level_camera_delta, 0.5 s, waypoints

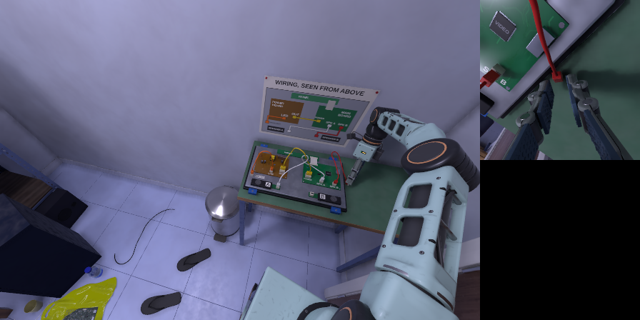R 484 699 466, -7 96 -27, 73 24 64, 21. Base. Camera 740, 0 78 63, 100 0 0

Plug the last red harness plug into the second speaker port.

R498507499500500499500 B500500500
